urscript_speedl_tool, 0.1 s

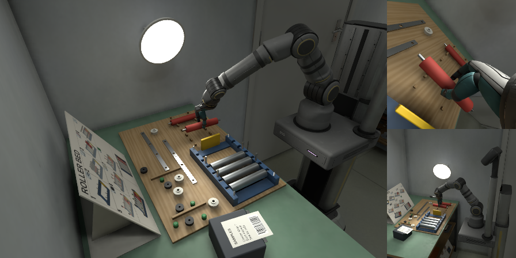R 16 559 871, 5 99 -10, -47 11 88, 13, tips 14 21 104, 12 57 105, 6 36 55. Base. Camera 647, -2 55 83, 100 4 0

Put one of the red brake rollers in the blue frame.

speedl(in_tool([-0.001, -0.250, 0.002, 0.50, -0.05, 0.01]), a=5)
rq_move(253)
set_thumb([0.000, 0.000, 0.000])
set_index([0.000, 0.000, 0.000])
set_middle([0.000, 0.000, 0.000])
set_base([0.000, 0.000, 0.00])
